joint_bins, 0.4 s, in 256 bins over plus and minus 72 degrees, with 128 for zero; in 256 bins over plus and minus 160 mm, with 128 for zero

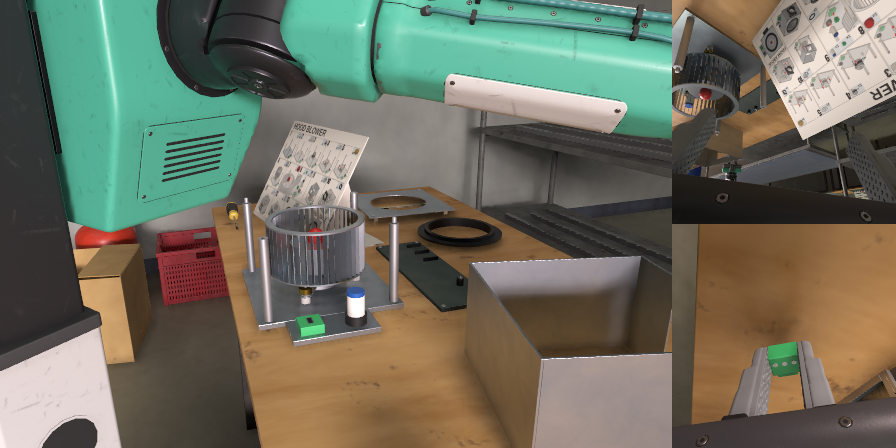R joints 60 74 -94 41 -52 72 57, 445 -787 42, 6 30 -95, -98 20 0, 23. L joints 71 68 -54 101 113 -83 -60, 575 334 384, 14 -59 -79, 99 1 16, 110. Torso joints 711. Base. Camera -330 -603 439, 78 55 -30, 57 -82 -3

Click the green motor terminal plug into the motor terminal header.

143 140 133 144 113 139 140 0 128 128 128 128 128 128 128 255 128 128 128 128
